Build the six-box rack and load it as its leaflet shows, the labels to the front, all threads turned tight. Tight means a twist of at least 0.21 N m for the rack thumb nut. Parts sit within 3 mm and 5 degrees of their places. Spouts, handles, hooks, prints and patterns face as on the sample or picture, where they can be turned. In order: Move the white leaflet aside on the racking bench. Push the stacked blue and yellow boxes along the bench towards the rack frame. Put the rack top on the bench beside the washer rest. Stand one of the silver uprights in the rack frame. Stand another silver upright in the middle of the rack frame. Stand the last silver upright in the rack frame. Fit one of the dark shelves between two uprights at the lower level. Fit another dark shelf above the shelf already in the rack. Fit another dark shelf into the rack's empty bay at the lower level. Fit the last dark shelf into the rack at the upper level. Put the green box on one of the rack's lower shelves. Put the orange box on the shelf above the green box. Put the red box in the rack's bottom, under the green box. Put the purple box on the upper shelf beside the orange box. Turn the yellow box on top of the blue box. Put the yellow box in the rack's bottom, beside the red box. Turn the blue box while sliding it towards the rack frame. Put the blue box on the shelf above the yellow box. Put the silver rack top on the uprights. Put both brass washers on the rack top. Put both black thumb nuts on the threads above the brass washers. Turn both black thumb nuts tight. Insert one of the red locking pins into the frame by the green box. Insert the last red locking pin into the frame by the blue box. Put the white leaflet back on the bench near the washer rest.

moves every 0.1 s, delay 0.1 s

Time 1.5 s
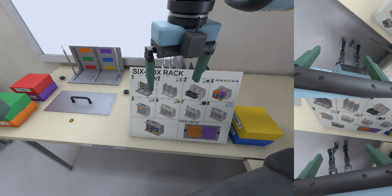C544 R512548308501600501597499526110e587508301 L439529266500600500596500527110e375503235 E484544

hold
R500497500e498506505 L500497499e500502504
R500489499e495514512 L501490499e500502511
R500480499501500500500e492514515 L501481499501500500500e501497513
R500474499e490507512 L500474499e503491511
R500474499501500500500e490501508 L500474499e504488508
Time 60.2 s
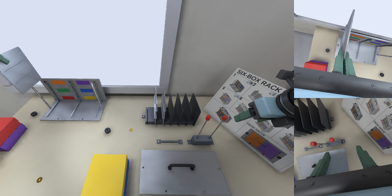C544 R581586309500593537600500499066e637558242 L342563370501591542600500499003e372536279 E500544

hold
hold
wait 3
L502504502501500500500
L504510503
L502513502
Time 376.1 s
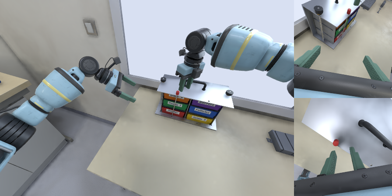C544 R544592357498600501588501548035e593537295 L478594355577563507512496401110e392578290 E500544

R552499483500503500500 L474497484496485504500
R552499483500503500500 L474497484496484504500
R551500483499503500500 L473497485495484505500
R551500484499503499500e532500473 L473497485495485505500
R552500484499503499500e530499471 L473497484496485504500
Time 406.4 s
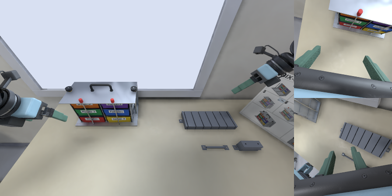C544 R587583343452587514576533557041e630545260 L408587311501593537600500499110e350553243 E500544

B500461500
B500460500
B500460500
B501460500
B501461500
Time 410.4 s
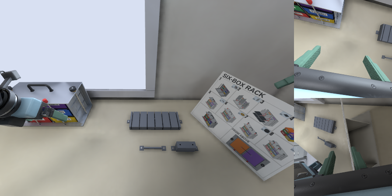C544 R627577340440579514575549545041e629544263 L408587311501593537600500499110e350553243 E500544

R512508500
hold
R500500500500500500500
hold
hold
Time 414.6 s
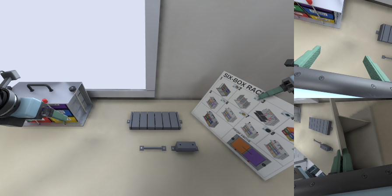C544 R620591342441579514576549543003e630549261 L408587311501593537600500499110e350553243 E500544

R475477484500494501500 L500497500
R464479478500492501500 L500497499
R459482475499491501500 L500497499
R456482473499490501500 L501495500
R456482473500489501500 L501495500
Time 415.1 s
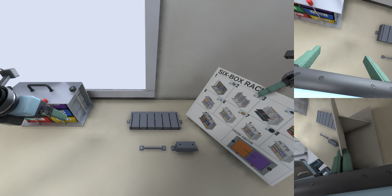C544 R603580333439579507570550552003e634547253 L408585312501593537600500499110e350553244 E500544

R455482473500489501500 L500495500
R456482473500490501500 L500494500
R456482474500490501500e500493500 L500494500
R456482474499490501500 L500494500
R455484474499490500500 L500494500
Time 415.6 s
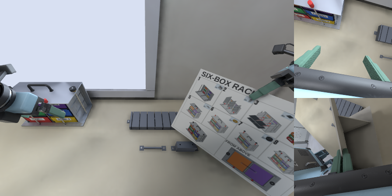C544 R579571319438579495558550564003e635545250 L409582311501593537600500499110e351553245 E500544

R454486475500489501500 L501493500
R453490477500489501500 L501492500
R452493478499489501500 L500492500500499500500
R452498479499489500500e489493522 L500493500
R451502481500489500500e486493525 L500494500
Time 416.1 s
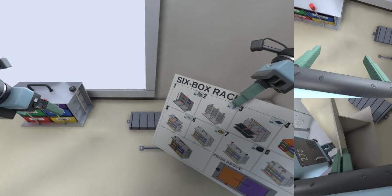C544 R553565306440578483544550574003e631542259 L409578311500593537600500499110e351552247 E500544

R452506484500489500500e483496529 L500494500
R452509486499488501500e478497533 L500493500
R453513487499488501500 L501495500
R453514489499489500500 L501494500
R453518489499490500500 L500496500
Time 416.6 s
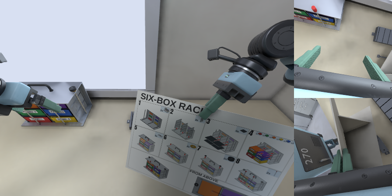C544 R527570298445578471527550582003e619542276 L409575311500593537600500499110e352552248 E500544

R453517490499490500500e465502534 L500495500
R453517490500489500500e462502533 L500496500
R453516490500489500500e458504532 L500496500
R455517490499490500500e457507528 L500497500
R458515491499490501500e458506523 L501497500
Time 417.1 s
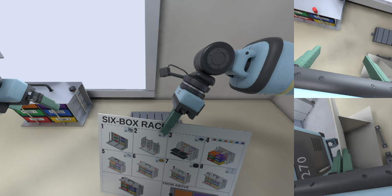C544 R501580293452578460510550586003e598543293 L409572311500593537600500499110e352551249 E500544

R466512492499492501500 L501498499
R476508494499495500500 L500499499
R488504497
R497501499500499500500 L500499500
hold
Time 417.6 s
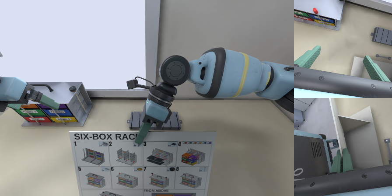C544 R487585290457578455501550586003e587546299 L409571311500593537600500499110e352551250 E500544

R501499500
R500500500
R500505500
R500511500499500500500
R501513500
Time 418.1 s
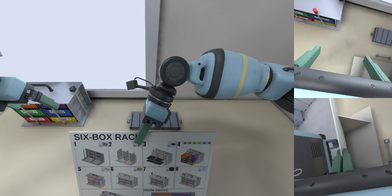C544 R487587290457578455500550587003e587547299 L409571311500593537600500499110e352551250 E500544

R500512500
R500510500
R500507500
R500503500
hold
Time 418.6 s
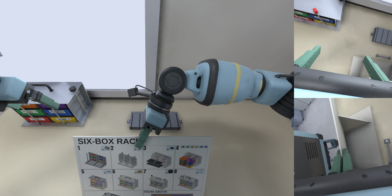C544 R487593290457578455501550587003e587550299 L409571311500593537600500499110e352551250 E500544

hold
R500502500
R500503500499500501500
R500504500
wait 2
R500502500500500501540
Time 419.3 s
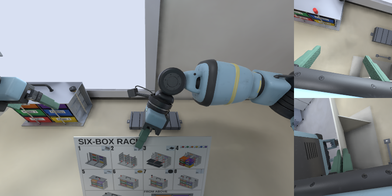C543 R487593290457578455501550587003e586550300 L409571311500593537600500499110e352551250 E500544

R500501500500500500540
R500500500499500500540
R500499499499500501527
hold
hold
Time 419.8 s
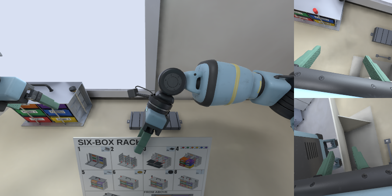C544 R487593290457578455500550586045e587551299 L409571311500593537600500499110e352551250 E500544

hold
hold
R505491506e503492499
R510481511500501499535
R516473516501504499500
R520471518502508498500
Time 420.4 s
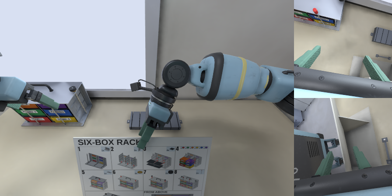C544 R491586294456578456503550587065e590546298 L409571311500593537600500499110e352551250 E500544

R522477516504515495500
R521487510506522493500
R521493507507526492500e525474482
R521495506507526492500e523473481
R524496507506526492500
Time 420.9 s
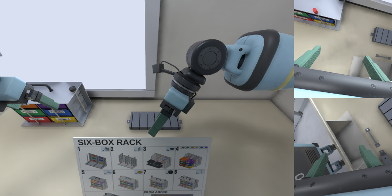C544 R503578300454587483542538582080e603534289 L409571311500593537600500499110e352551250 E500544

R529496508506526492500
R537499508506526491500
R544501508506525492500
R549504508506522493500e529495469
R551507507505519494500
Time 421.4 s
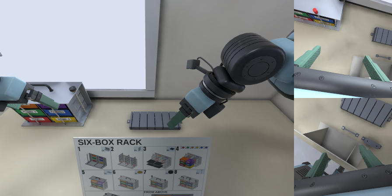C544 R524578304465593512580522556080e617527275 L409571311500593537600500499110e352551249 E500544

R551508507504517494500
R552509508504517495500
R552509507504516495500
R551509506503516494500e522512467
R552508507503516494500e518511467
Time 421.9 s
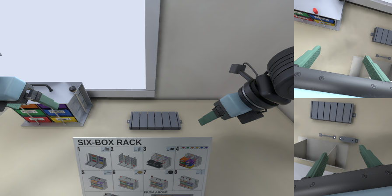C544 R552582307481594528595511529080e631534256 L409571311500593537600500499110e352551249 E500544

R551508507504516495500
R550508506504515495500
R548508505504514495500
R539506505503512496500
R527504503502509497500
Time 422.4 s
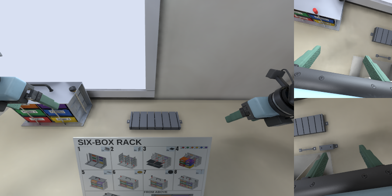C544 R578587310497593537600502504080e638542240 L409571311500593537600500499110e352551250 E500544

R514502502
hold
hold
hold
hold
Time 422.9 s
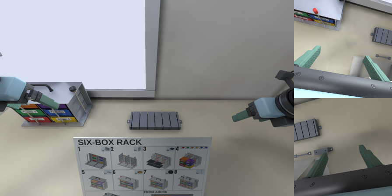C544 R582587310500593538600500500080e639543238 L409571311500593537600500499110e352551250 E500544

hold
hold
hold
hold
hold
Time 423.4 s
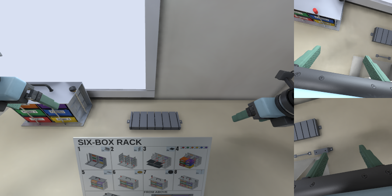C544 R582587310500593538600500500080e638543238 L409571311500593537600500499110e352551250 E500544

done
